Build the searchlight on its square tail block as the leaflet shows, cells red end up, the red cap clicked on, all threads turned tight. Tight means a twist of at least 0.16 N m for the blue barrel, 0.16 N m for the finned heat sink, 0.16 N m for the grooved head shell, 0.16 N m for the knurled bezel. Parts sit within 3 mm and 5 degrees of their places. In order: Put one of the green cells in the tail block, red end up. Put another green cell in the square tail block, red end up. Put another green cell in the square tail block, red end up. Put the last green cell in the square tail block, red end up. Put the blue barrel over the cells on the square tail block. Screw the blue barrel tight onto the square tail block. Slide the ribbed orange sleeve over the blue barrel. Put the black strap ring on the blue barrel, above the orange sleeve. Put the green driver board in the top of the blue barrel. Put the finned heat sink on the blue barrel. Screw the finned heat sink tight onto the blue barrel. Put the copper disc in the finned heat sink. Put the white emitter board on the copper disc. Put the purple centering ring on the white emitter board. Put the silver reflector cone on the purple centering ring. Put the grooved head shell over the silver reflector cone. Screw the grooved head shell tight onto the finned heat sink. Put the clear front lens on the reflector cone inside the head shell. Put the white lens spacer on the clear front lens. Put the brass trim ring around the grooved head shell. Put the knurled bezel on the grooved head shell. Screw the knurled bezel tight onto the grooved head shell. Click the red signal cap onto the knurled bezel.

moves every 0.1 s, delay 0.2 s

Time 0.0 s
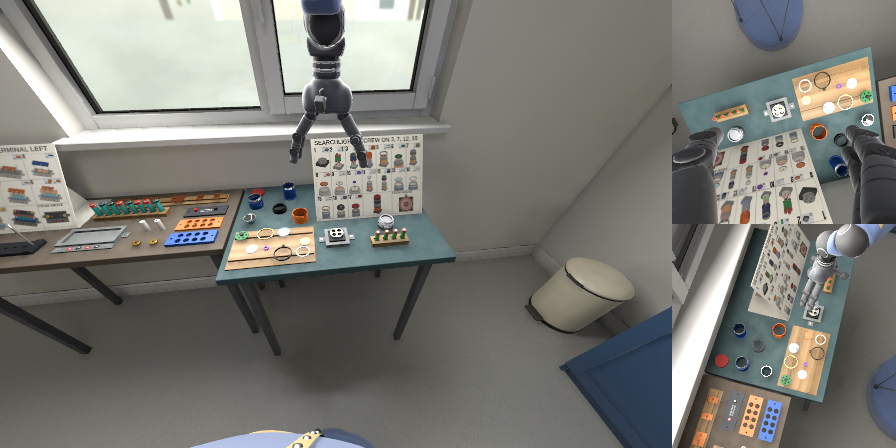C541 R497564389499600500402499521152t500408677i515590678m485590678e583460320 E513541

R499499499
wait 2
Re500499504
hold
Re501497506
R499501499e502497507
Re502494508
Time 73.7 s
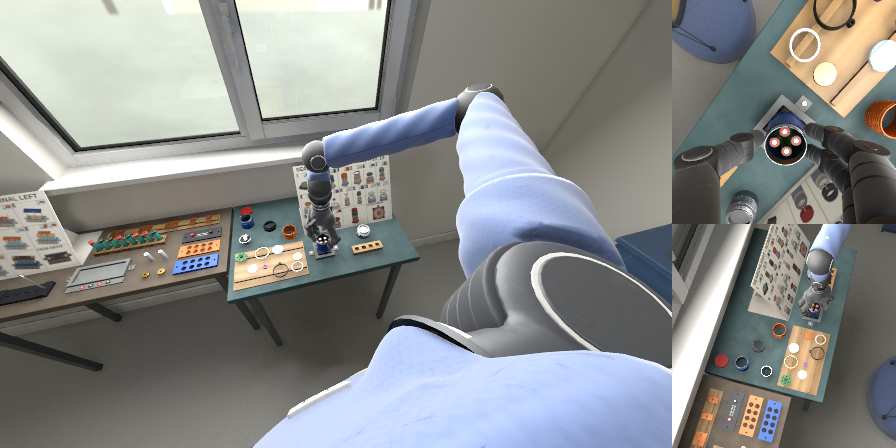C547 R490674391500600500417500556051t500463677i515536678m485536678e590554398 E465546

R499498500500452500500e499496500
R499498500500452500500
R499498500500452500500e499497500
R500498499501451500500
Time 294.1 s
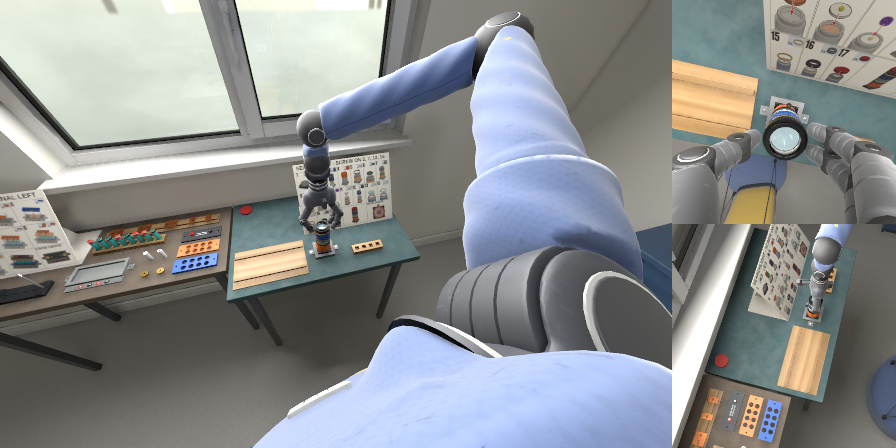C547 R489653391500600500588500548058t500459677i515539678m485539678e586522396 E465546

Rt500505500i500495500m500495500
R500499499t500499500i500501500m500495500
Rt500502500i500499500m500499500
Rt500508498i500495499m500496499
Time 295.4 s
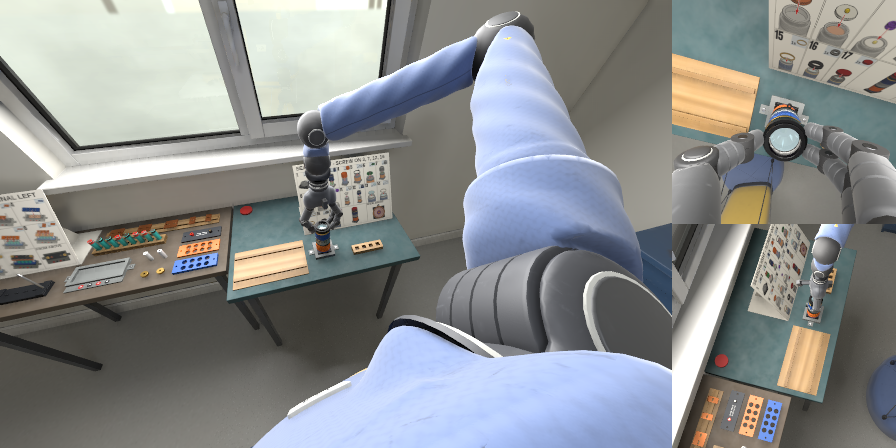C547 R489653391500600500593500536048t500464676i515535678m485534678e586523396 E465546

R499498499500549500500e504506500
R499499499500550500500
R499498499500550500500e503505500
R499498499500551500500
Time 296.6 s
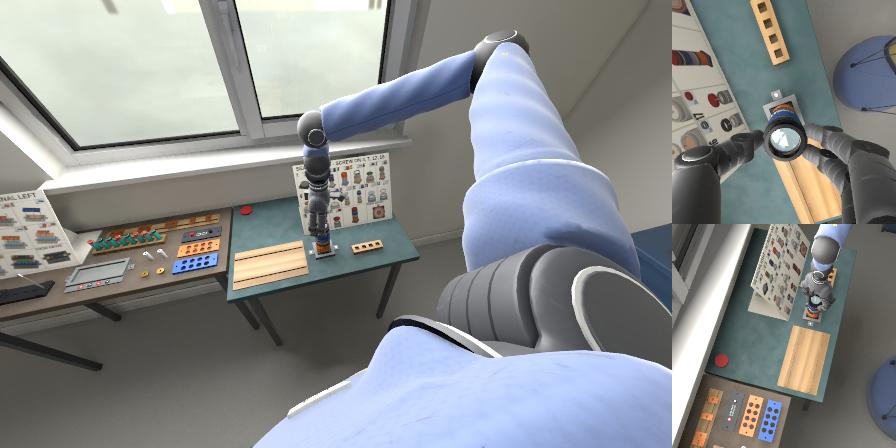C547 R488653392500600500475500403048t500464676i515535678m485534678e588530396 E465546

R500499499500548500500
R500499499500542500500e502505500
R500498499500533500500
R499498499500524500500
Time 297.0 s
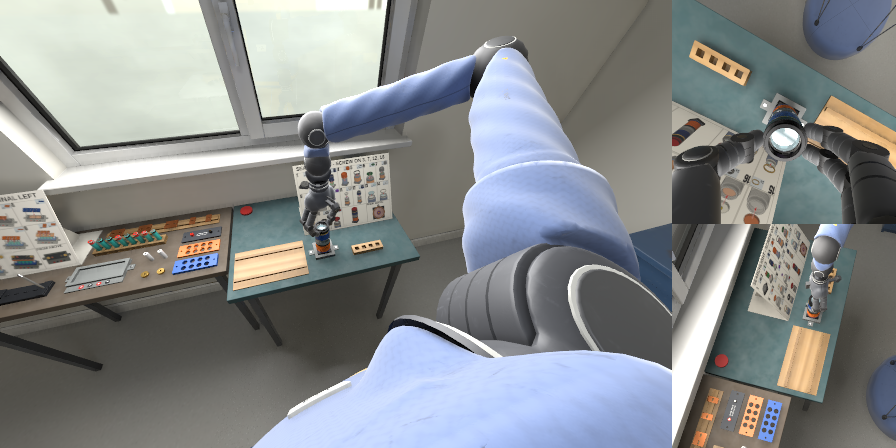C547 R489654392500600500418500442048t500464676i515535678m485534678e589532397 E465546

R499499499500519500500
R499498499500516500500e501500499
R500498498500516500500
R500498498500516500500
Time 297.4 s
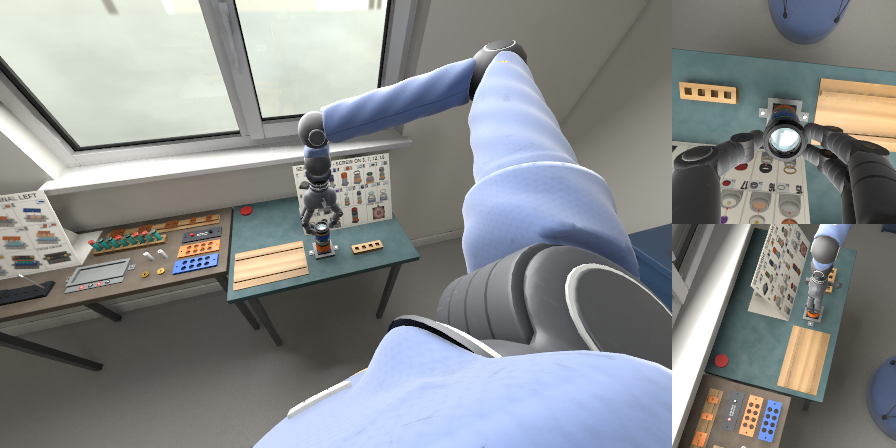C547 R489654392500600500403500474048t500464676i515534678m485534678e589533397 E465546

R499499498500516500500
R499499499501517500500
R500498499501517500500
R500498499500517500500
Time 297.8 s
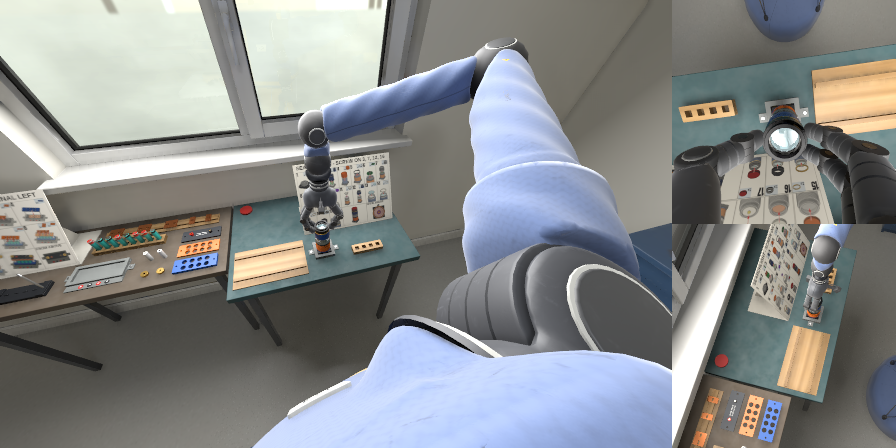C547 R489653392500600500400500497048t500464676i515534678m485534678e590533396 E465546

R500499499500517500500e501502500
R499498499500517500500
R499498498500514500500
R500499498500510500500
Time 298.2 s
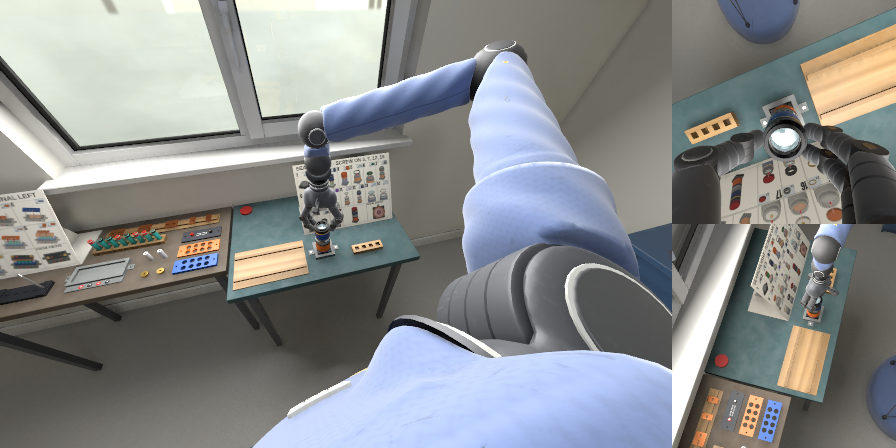C547 R489654392500600500402500521048t500464676i515534678m485534678e590534397 E465546

R500498499500495500500
hold
hold
hold
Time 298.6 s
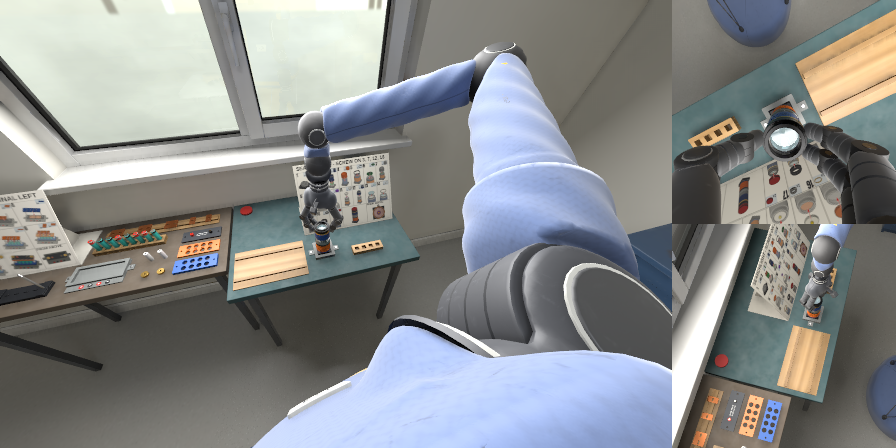C547 R489654392500600500403500524048t500464676i515534678m485534678e590534397 E465546

hold
R500498499500503500500
R500498499500506500500
R499498499501507500500
R499498498501507500500
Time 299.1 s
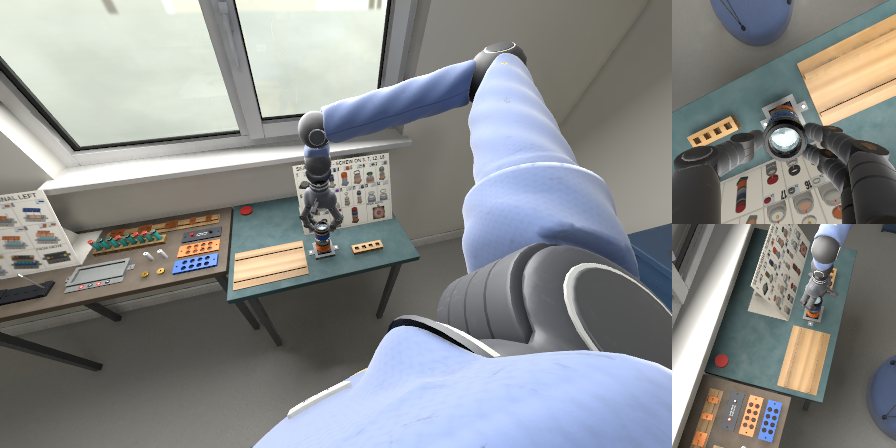C547 R489654392500600500403500526048t500464676i515534678m485534678e590534397 E465546

R499498498500508500500
R500499499500508500500
R500498499500506500500e501498499
R500498499500504500500
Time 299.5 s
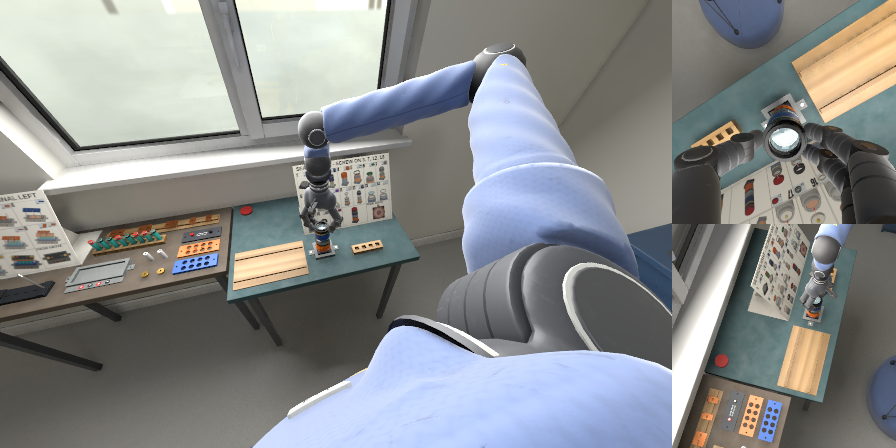C547 R489654391500600500406500535048t500464676i515534678m485534678e590535397 E465546

R499498499500503500500
R499498499500503500500
R500499499500500500500
hold
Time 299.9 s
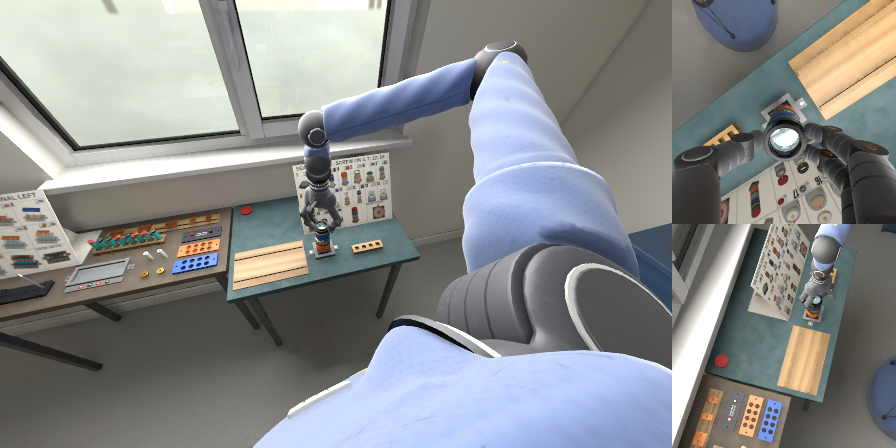C547 R489653392500600500409500540048t500464676i515534678m485534678e590534397 E465546

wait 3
Rt500511498i500493499m500492499
Rt500504499i500497499m500497499
Rt500499500i500501500m500501500
Rt500498500i500502500m500502500
Rt500497500i500503500m500503500
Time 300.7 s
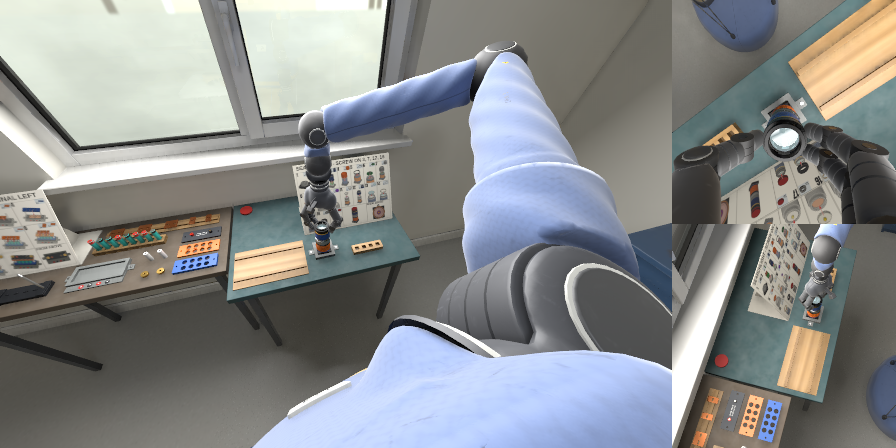C547 R489653392500600500408500540049t500463677i515534678m485534678e590534397 E465546

Rt500497500i500504500m500504500
Rt500497500
Rt500499500i500503500m500503500
R500497498t500497500i500504500m500504500
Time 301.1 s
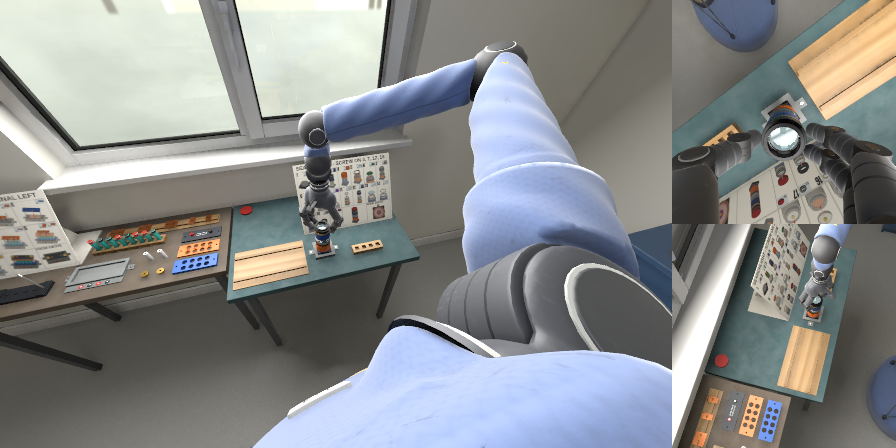C547 R489653392500600500408500540057t500459677i515538678m485538678e590534396 E465546

R500487498e501485497
R499475499t500498500e501474495
R493471503501498500500e497478497
R485477507502497501500e491488500
R469487517504494501500e477492506
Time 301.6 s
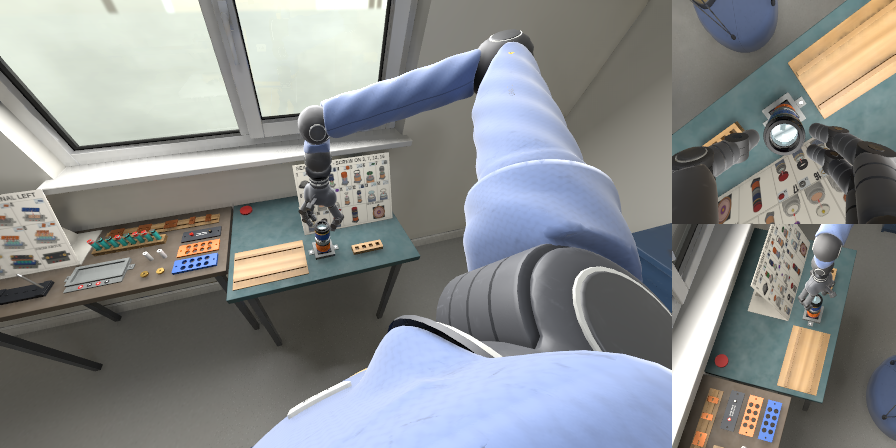C547 R489649391500600500409500540063t500456677i515542678m485542678e590528395 E465546

R455495526505491502500e463494509
R446501531506490502500e456497511
R446505532508489503500e456500509
R447506531508489503500
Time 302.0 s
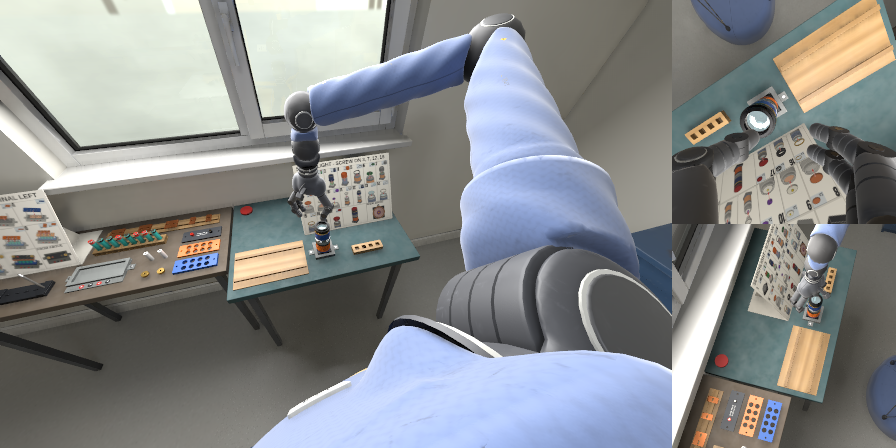C546 R477643399498600504405496532064t500456677i515542678m485542678e580523397 E465546

R449507530508490503500
R449509530508490503500e460516508
R448511531509489502500e460517507
R446513532509489502500e456512504
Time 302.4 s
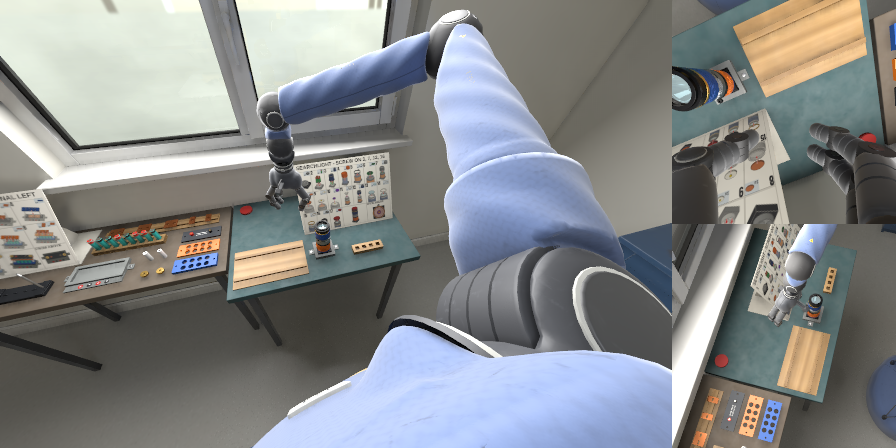C547 R455646413494599513402491517064t500456677i515542678m485542678e561523401 E465546

R445514532509489502500e453511502
R445515532509489502500e454513501
R446516532509490502500e455517500
R448519531509490501500e454519498
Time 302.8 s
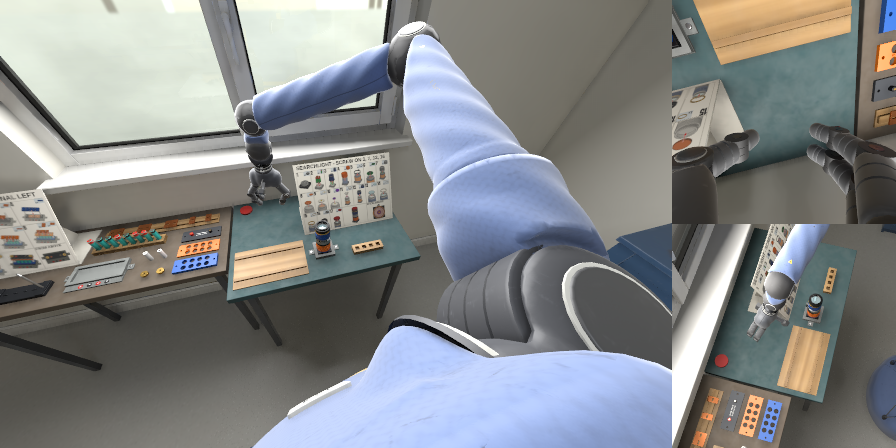C547 R433652426489597522401489501064t500456677i515542678m485542678e542527402 E465546

R449521531510490501500e453520496
R449525530510490501500e452522494
R451530529509491501500e454529493
R461534523507493501500e461531493
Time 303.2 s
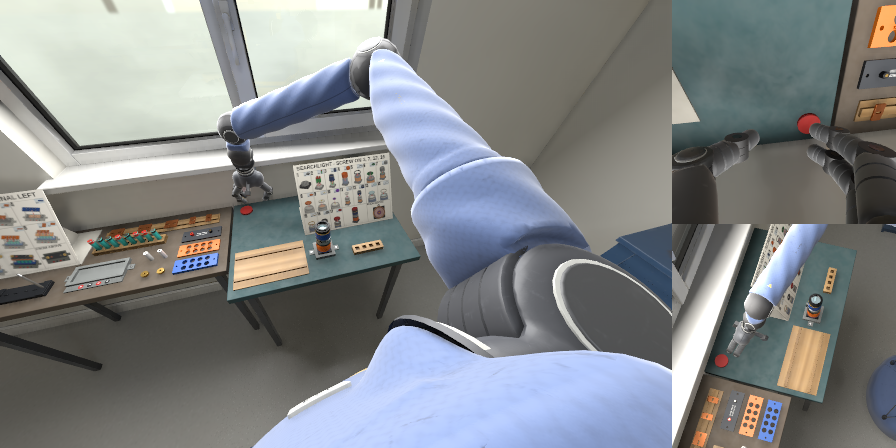C547 R411660440485594530402489485064t500456677i515542678m485542678e521534401 E465546

R474535515506495501500
R486528508
R495517503
R500507500502499501500
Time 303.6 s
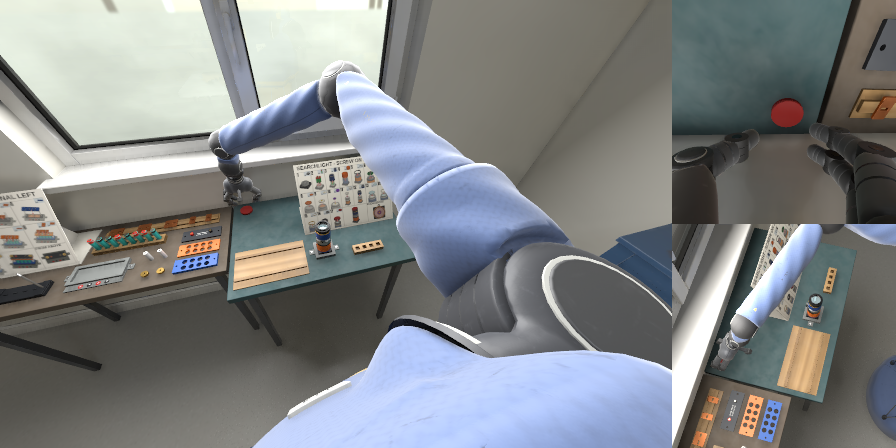C547 R395674451482591537404492474064t500456677i515542678m485542678e505544398 E465546

R501502498
hold
hold
hold
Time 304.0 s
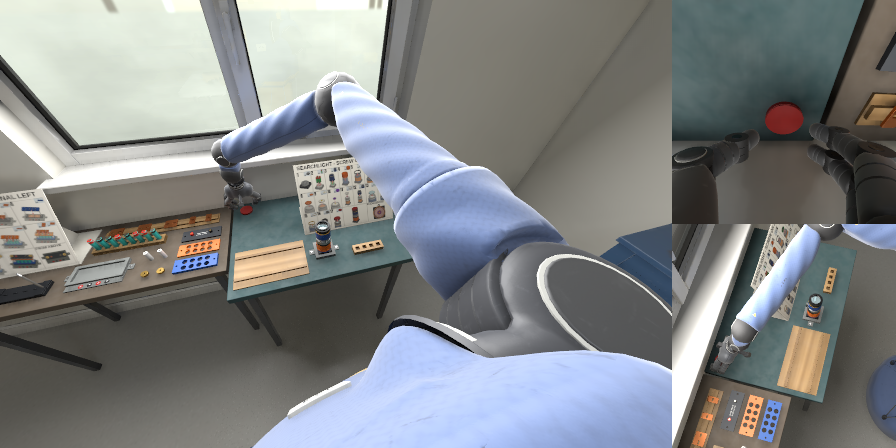C547 R394679452481590539404491472064t500456677i515542678m485542678e503548398 E465546

hold
hold
R500498500
hold
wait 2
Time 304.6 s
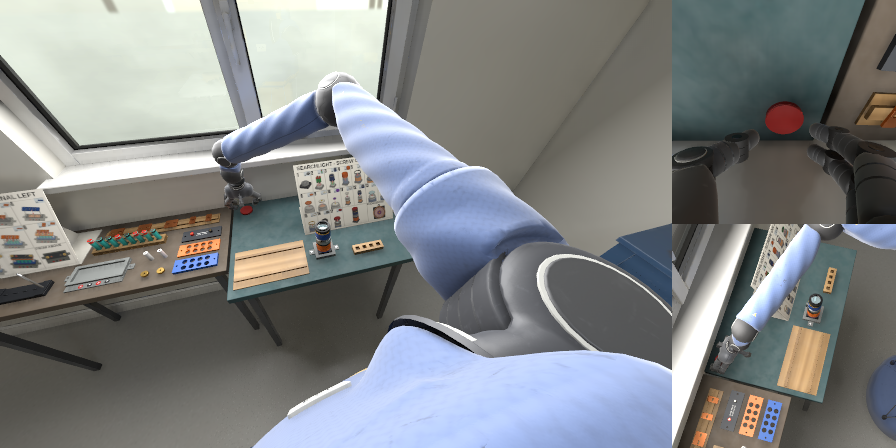C547 R394679452480590539404491472064t500456677i515542678m485542678e504548398 E465546

R498505501
R496511503499500500500
R497514502
R499512501t500504500i500496500m500496500
R500506499t500505500i500495500m500495500
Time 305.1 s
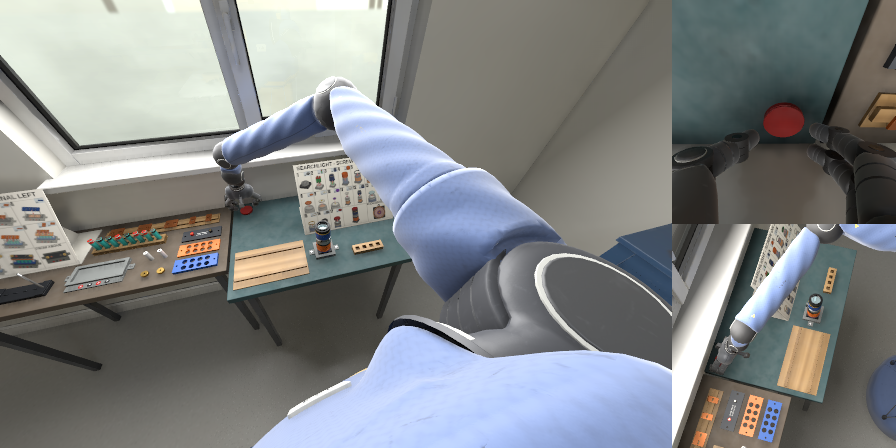C547 R393682453481590538404491472064t500456677i515542678m485542678e502550398 E465546

R500500499t500505500
Rt500505500i500495500m500495500
Rt500505500i500495500m500495500
Rt500501500i500500501m500500501
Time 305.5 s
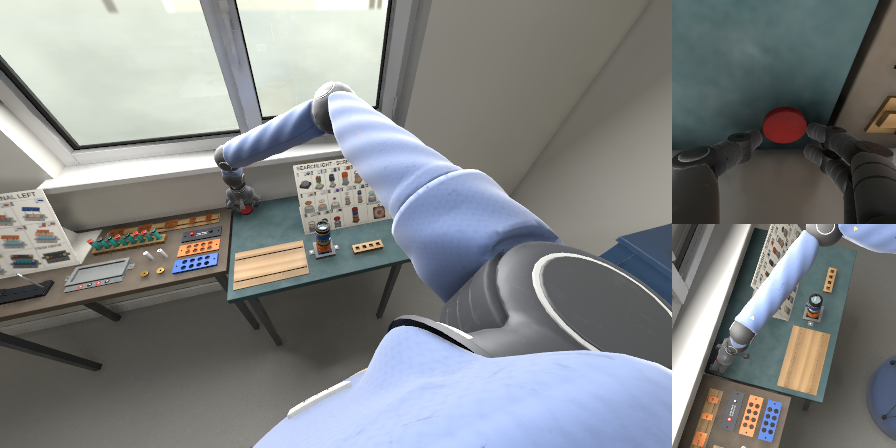C547 R393685453481590538404491472055t500460677i515538678m485538678e501553397 E465546

Rt500503500i500499500m500499500
Rt500506499i500496499m500497499
R500500497t500508498i500494498m500495498
R502500490m500496499e500500500
R504499482t500506499i500494499m500497500
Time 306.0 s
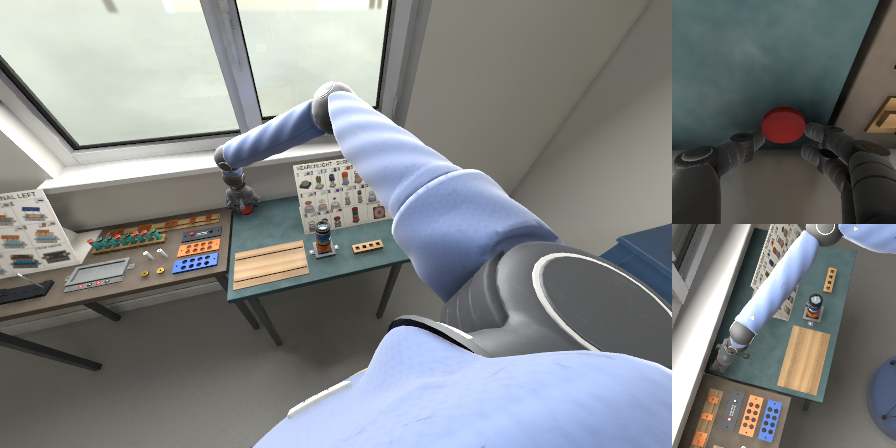C547 R393685453481590538404491472048t500464676i515536678m485534678e501553397 E465546

R506499475t500503500i500494500m500500501
R507499473
R507500472i500493499m500499500
R507500473t500504500e505499501
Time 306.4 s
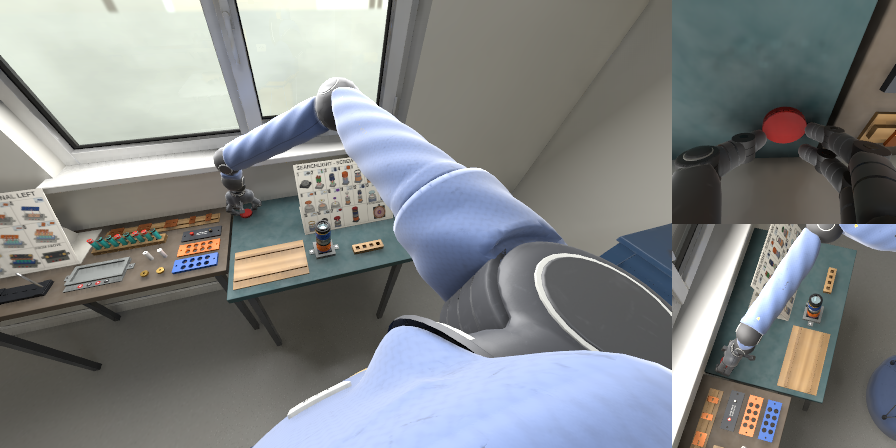C547 R395685446480590538404491472046t500465676i515536678m485531677e503551398 E465546

R507500476t500504499e502498501
R505500479t500503499i500496499
R503500487t500501500i500499500m500501500
Rt500499500i500501500
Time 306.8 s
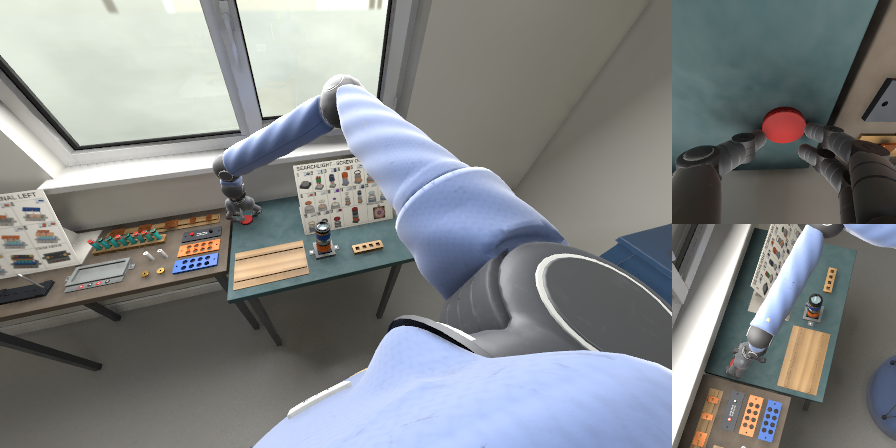C547 R397685436480590538404491472045t500465676i515536678m485530677e506550399 E465546

Rt500497500i500502500m500503500
Rt500496500i500503500m500504500
Rt500495500i500504500m500505500
Rt500491501i500506500m500509501
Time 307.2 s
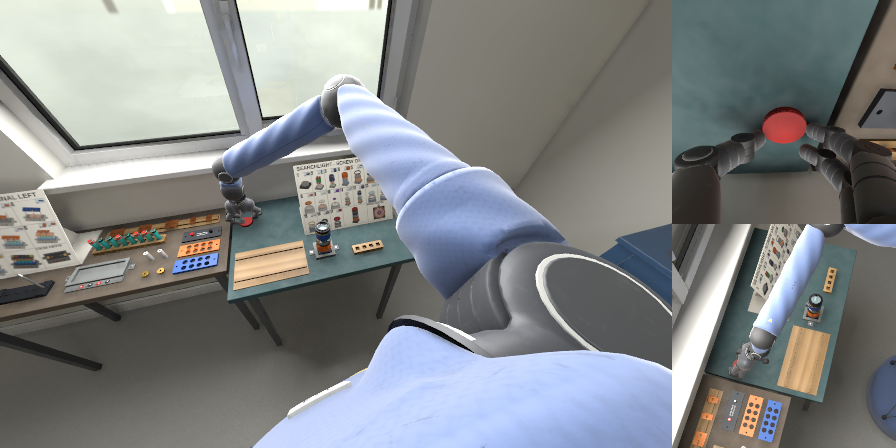C547 R398685434480590538404491472048t500464676i515538678m485532677e507549399 E465546

Rt500490501i500503500
Rt500490501m500506500
Rt500492501
R500500500499500500500t500493501
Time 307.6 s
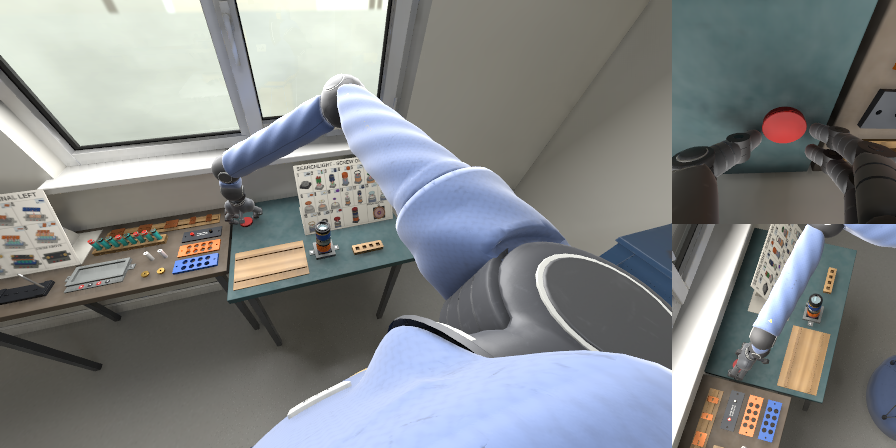C547 R398685434480590538404491472061t500458676i515543678m485540678e507549399 E465546

R500500499494500497500
R501499499488500494500
R500499498481500491500t500497500
R501499498476500489500t500499500
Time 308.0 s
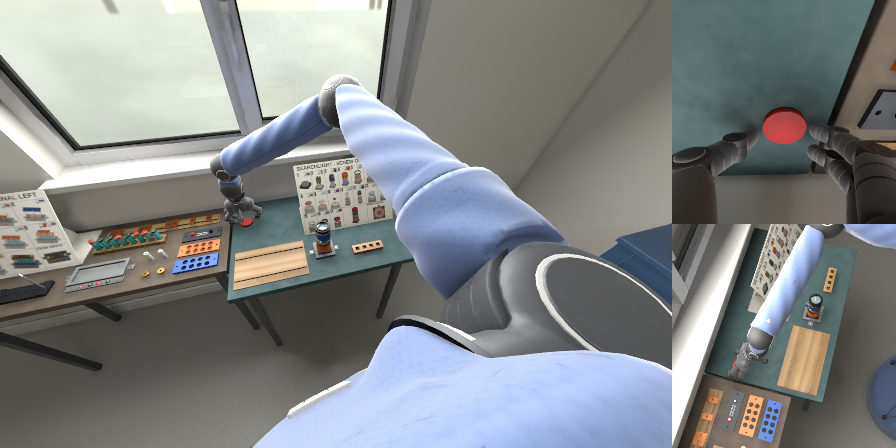C547 R398685434483593533404493472067t500453677i515543678m485542678e506549399 E465546

R500499497478500490500t500501500
R499498498484500493500t500502500e466509486
R499497498492500496500t500504500
R500497499497500498500t500504500
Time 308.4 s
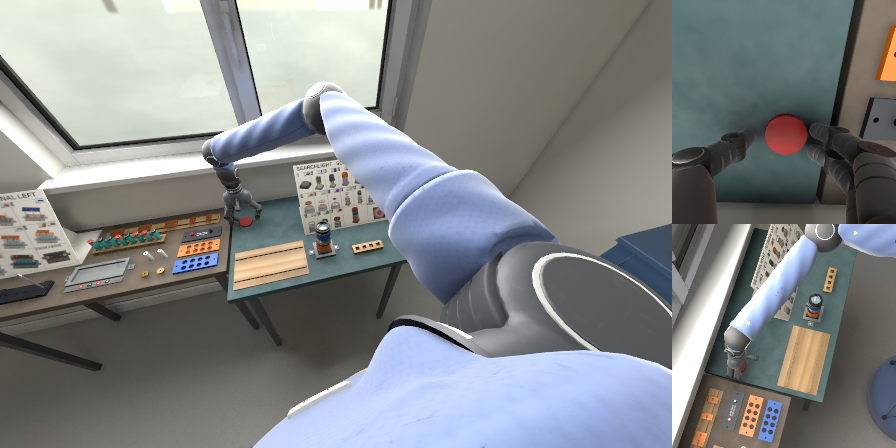C547 R399686432496600504404498474069t500452677i515543678m485542678e496552395 E465546

R501498499
hold
hold
hold
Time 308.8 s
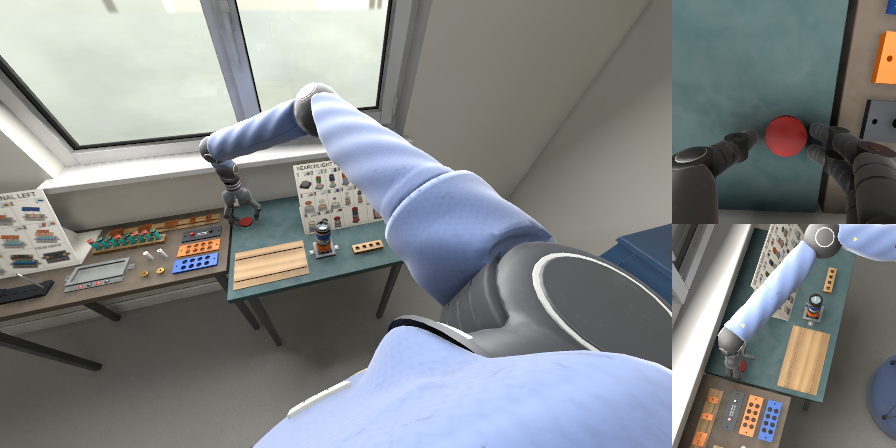C547 R399686432499600499404499474065t500455677i515543678m485542678e491552393 E465546

hold
hold
R499499499
hold
hold
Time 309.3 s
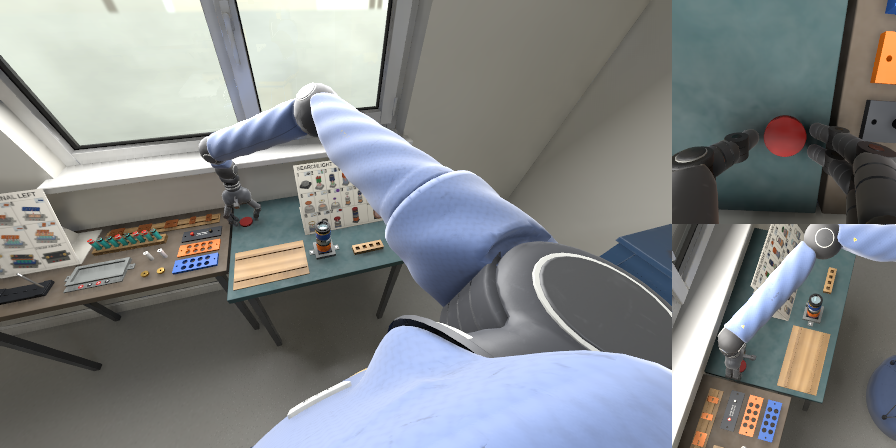C547 R398686432499600499404499474065t500456677i515543678m485542678e491552393 E465546

R500498498
R500499498
R501501498
R501503498t500505500i500496500m500496501
Ri500495500
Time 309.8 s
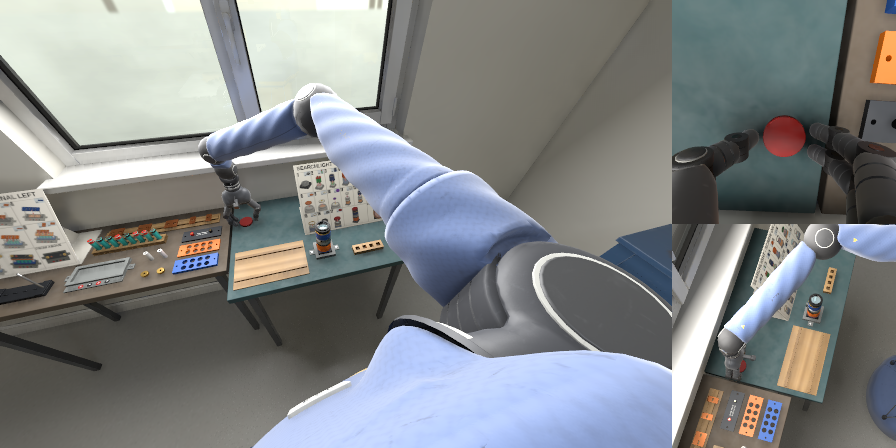C547 R398686432499600499404499474065t500456677i515543678m485542678e490552393 E465546

Rt500505500i500495500m500495500
Rt500506500i500495500m500494500
Ri500495500m500494500
Rt500506500i500495500m500495500
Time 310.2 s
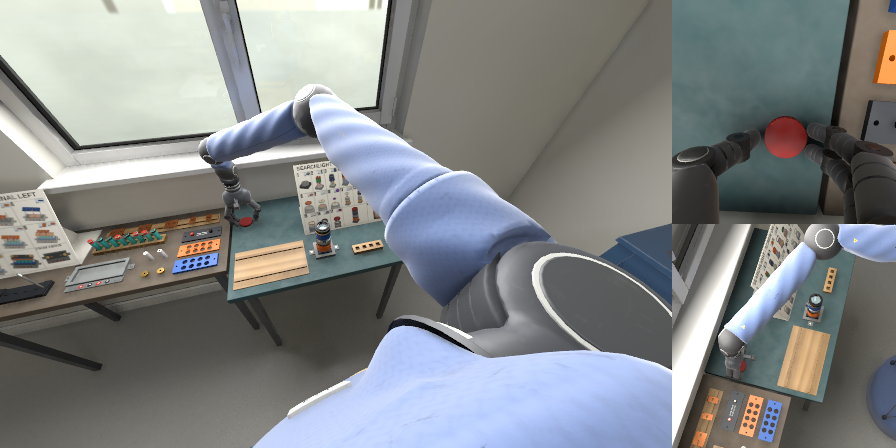C547 R398686432499600500404499474058t500458677i515539678m485539678e490553393 E465546

Rt500506500i500495500m500494500
Rt500501500i500499500m500499500
Rt500504499i500498499m500498499
Rt500507498i500496499m500496499
Rt500508498
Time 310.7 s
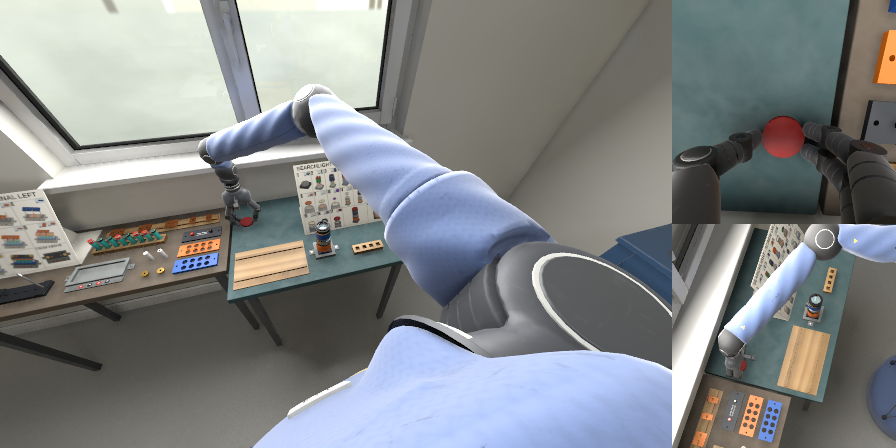C547 R398686432500600500404500474050t500461677i515534678m485533678e490553393 E465546

Ri500496499m500496499
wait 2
R500495498
R501488498
R505475497
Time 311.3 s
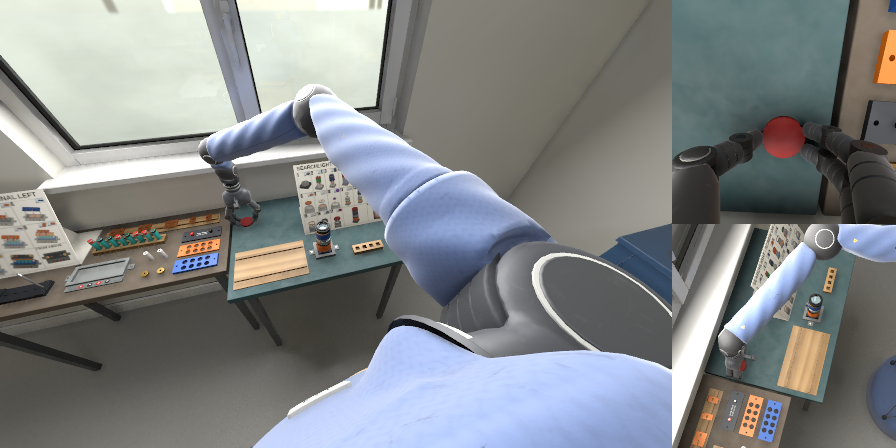C547 R398686432499600500404499474049t500462676i515533678m485533678e490553393 E465546

R511464494
R524457488
R536455482e542467512
R547459479
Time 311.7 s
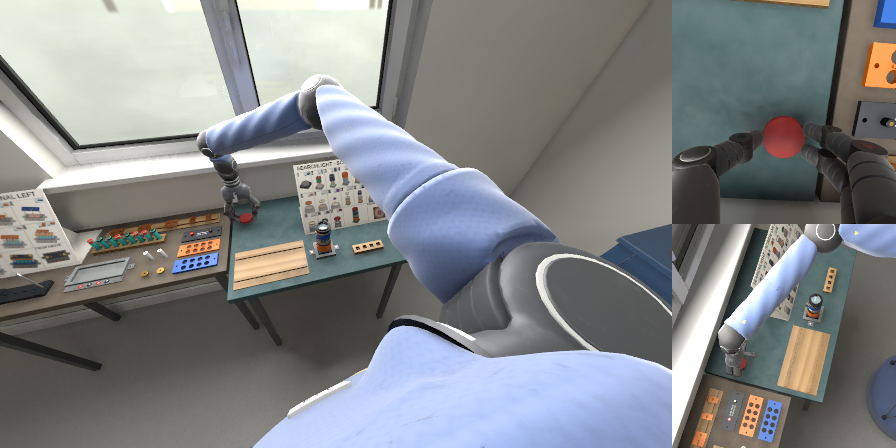C547 R401678431499600500404499474049t500462676i515533678m485533678e495547395 E465546

R552464477
R555471475
R556473474499500499500e557483506
R558477474e555484503
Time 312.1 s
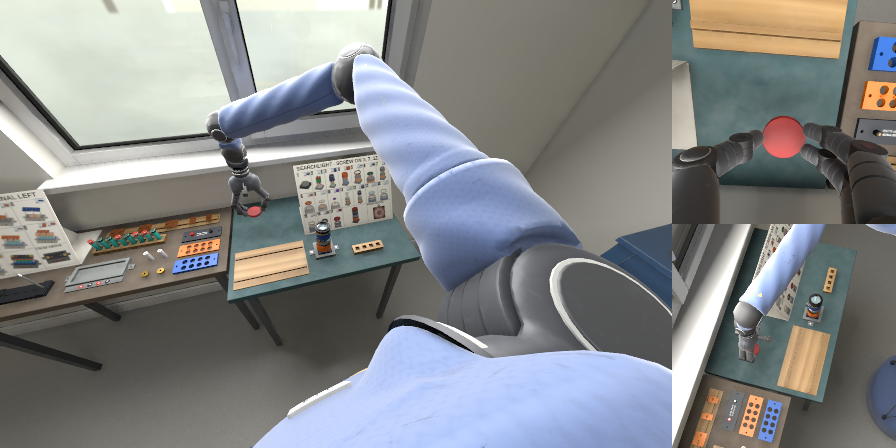C547 R418661423498600501404498474049t500462676i515533678m485533678e518534401 E465546

R558479473e557487501
R559482473e557491499
R560484473
R561486473
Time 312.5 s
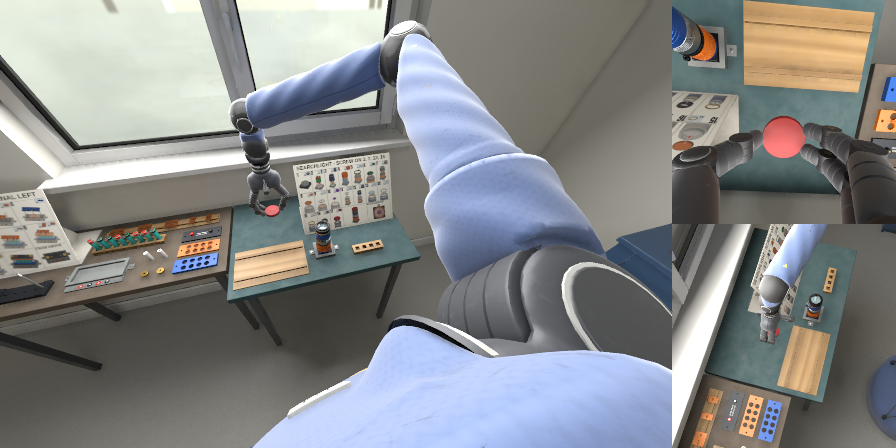C547 R441651413498600501404498474049t500462676i515533678m485533678e543526402 E465546

R560487473
R560489472e557500490
R559491472e556499487
R552495475
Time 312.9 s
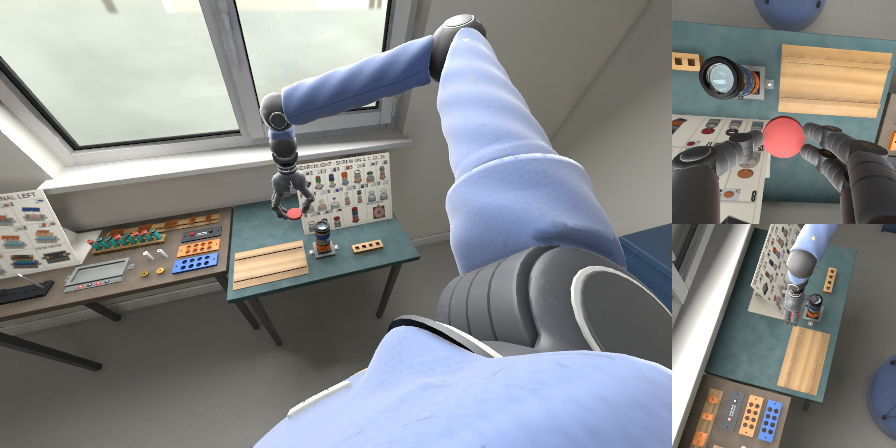C547 R466645402498600501404498474049t500462676i515533678m485533678e569524400 E465546

R541499480
R524503489
R508506496
R500505499
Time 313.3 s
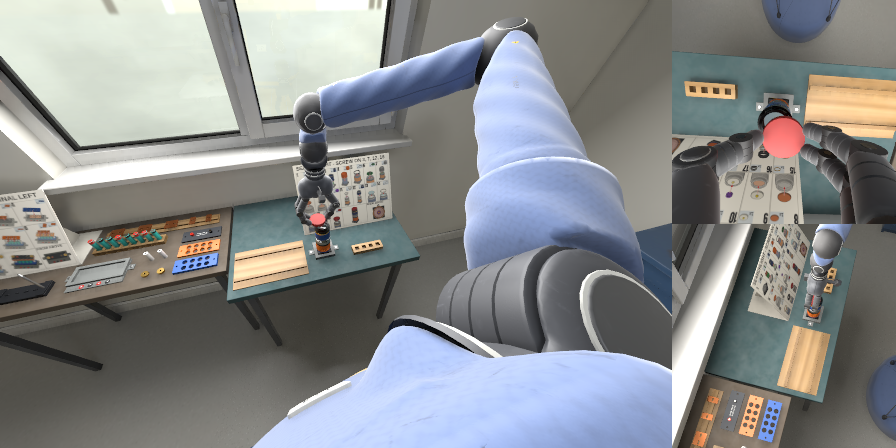C546 R487643392498600500404498474049t500462676i515533678m485533678e590525395 E465546

R499502499
R500500499500500499500
hold
hold
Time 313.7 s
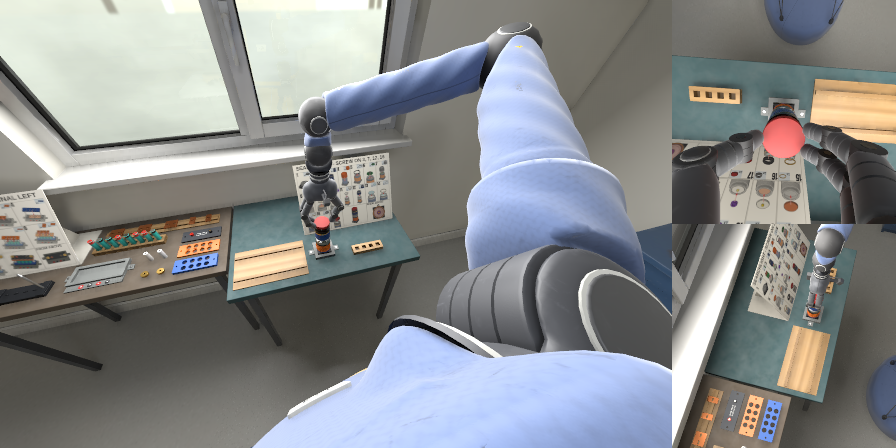C547 R489645391499600500404499474049t500462676i515533678m485533678e592526395 E465546

hold
R499504498501500500500
R498509498
R499510498501500501500
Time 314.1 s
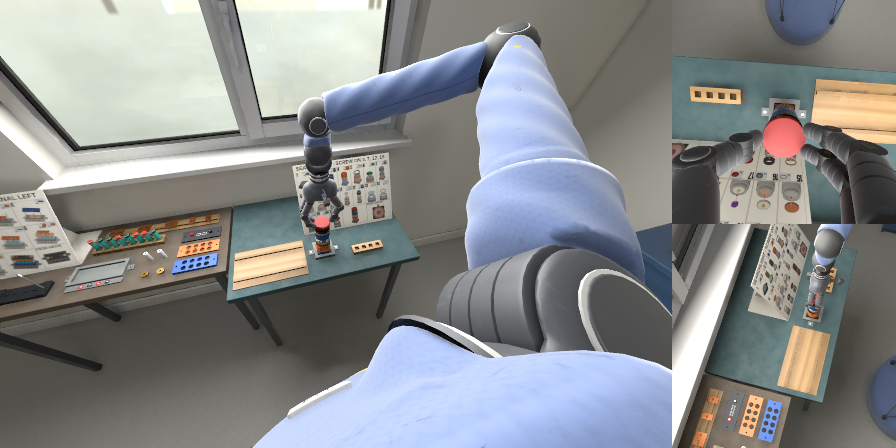C547 R489646391499600500404499474049t500462676i515533678m485533678e591526395 E465546

R499506499
R500502498
hold
hold
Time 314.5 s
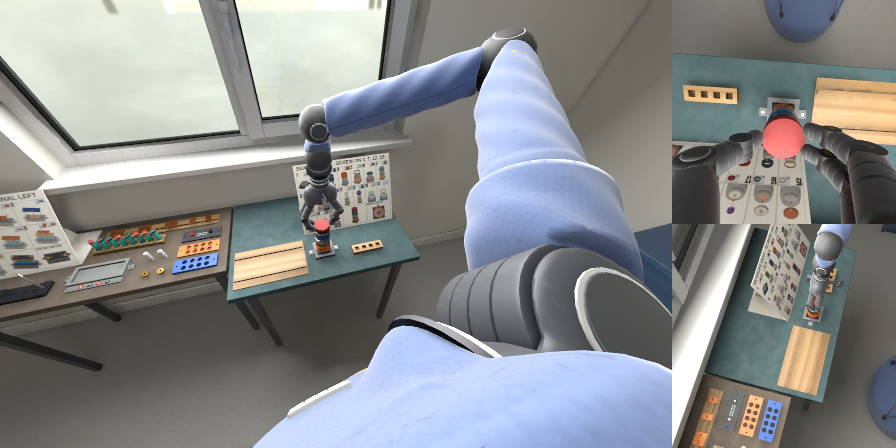C547 R488649391498600501404499474049t500462676i515533678m485533678e591528395 E465546

hold
Rt500512498i500492499m500491498
Rt500519495i500486497m500486496
R500503498t500523494i500484496m500483496
R500505498i500484496
R500506498m500484496
R500506498
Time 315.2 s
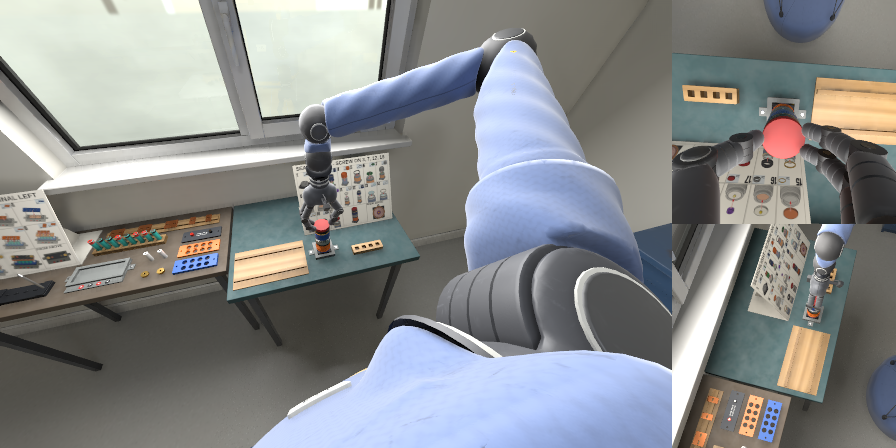C546 R488649391498600501404498474047t500463676i515532677m485532678e591529396 E465546

hold
hold
R500499499
hold
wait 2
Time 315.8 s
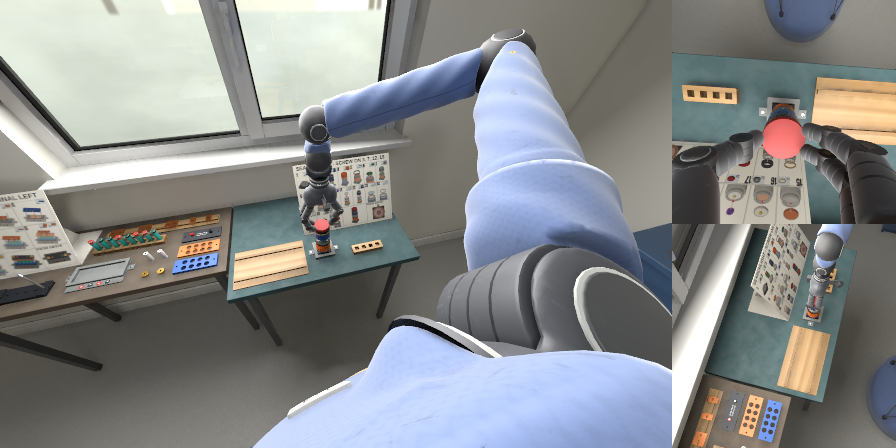C546 R488649392498600501404499474047t500463676i515532677m485532678e591529396 E465546

hold
R500498499
hold
hold
Rt500515496i500488497m500489497
